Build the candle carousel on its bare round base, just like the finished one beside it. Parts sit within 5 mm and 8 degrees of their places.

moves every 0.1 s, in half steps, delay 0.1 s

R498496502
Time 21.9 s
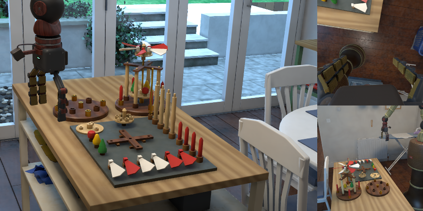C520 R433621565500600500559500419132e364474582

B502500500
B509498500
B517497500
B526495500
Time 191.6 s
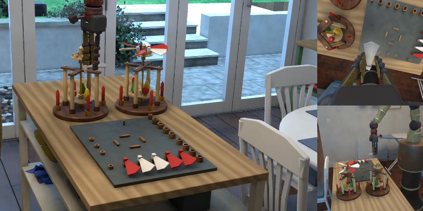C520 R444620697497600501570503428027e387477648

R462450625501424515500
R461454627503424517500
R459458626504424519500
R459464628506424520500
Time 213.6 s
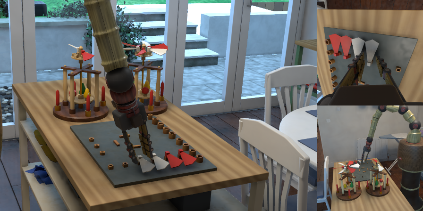C520 R493676623525595519422532446037e433513610

R504518503498500498487
R501510504
R500502502
hold
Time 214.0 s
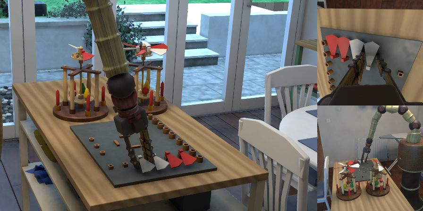C520 R495679624526595519423532445036e434517610

hold
hold
hold
R496482501500500500495
R496466501500498500500
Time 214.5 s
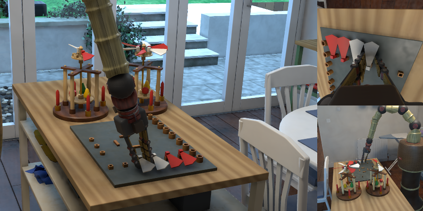C520 R495680624526595519423532445027e434518610

R495450505498494500500
R489444512496486497500
R477430530489468496500
R466420546483446494500
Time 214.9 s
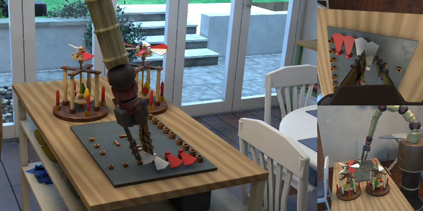C520 R494671624526595519425532442027e432510611

R459420561476430497500
R455428566475422501500
R455440568477420503500
R456446564478422506500
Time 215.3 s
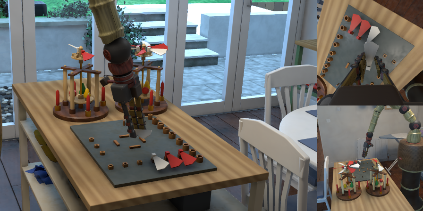C520 R487656635522597515459523412027e426495620

R454448564478420508500
R454446566478416508500
R453446568478412506500
R453448570481412504500
